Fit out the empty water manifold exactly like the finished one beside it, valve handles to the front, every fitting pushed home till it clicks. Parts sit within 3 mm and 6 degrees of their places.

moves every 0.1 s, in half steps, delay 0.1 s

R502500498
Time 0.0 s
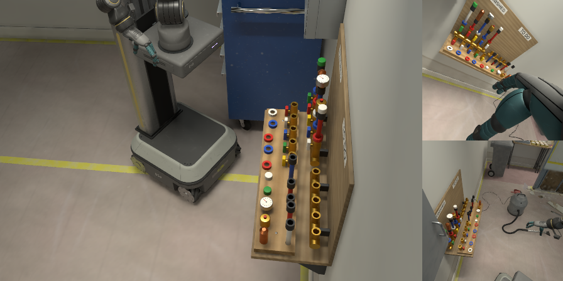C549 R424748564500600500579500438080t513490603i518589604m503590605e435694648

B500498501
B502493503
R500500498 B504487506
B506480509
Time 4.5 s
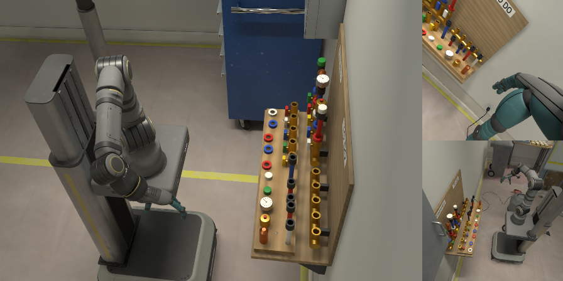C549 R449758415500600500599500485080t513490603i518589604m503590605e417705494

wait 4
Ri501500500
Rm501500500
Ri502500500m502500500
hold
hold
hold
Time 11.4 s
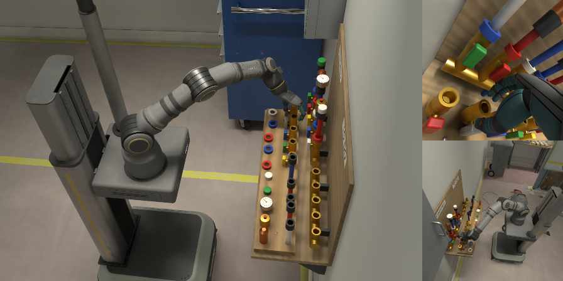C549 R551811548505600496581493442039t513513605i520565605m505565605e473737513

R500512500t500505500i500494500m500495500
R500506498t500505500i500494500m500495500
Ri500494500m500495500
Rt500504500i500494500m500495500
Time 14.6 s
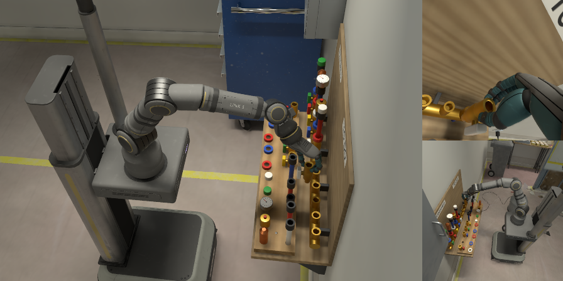C549 R551777457505600496581494442018t513522605i520554606m506553605e450716476

R508514368
R508522374
R504532388
R502538418
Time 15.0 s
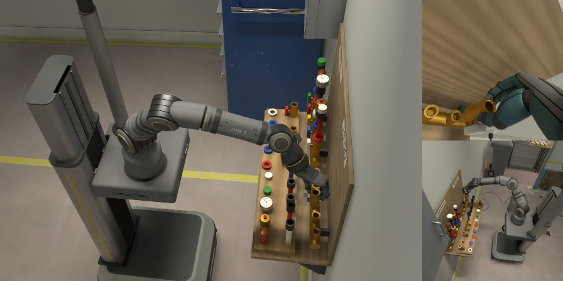C549 R553780435505600496581494442018t513522605i520554606m506553605e453723467

R502540452
R501528478
hold
hold
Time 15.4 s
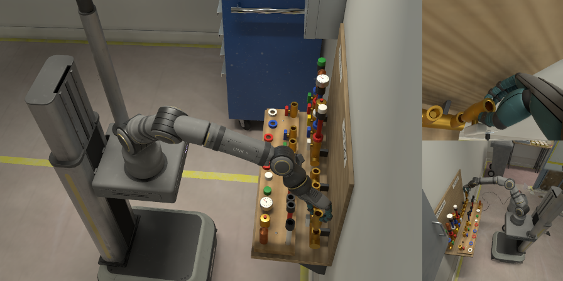C549 R553786426505600496581494442018t513522605i520554606m506553605e454726464

R500500502
hold
hold
R504500497502506502500
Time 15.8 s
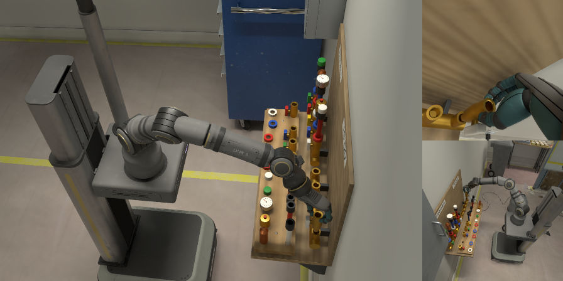C549 R553787426505600496581493442018t513522605i520554606m506553605e454726464

R507502495503510504500
R506508497501510504500
R502516500
R500522500
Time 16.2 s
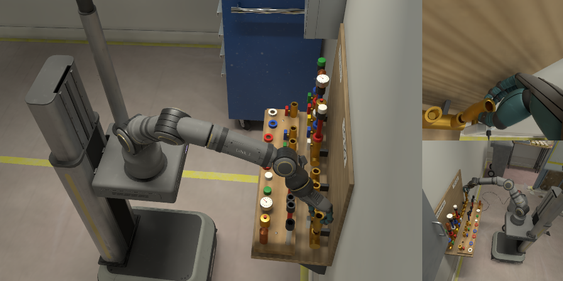C549 R554788426503600497578496438018t513522605i520554606m506553605e457728464

R500526500
R500526500e503510490
R500524500e501510490
R500516500e501506494
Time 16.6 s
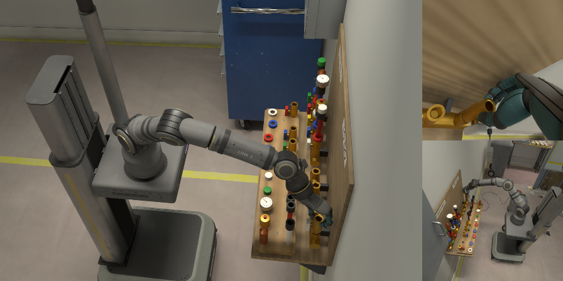C549 R554792426503600497578496438018t513522605i520554606m506553605e457729463

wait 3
Rt501508498i499496499m500498499
R500500500t501500500i500500501m500499500
R500498500t500499500i500501500m500501500
R500494500t500498500i500501500m500502500
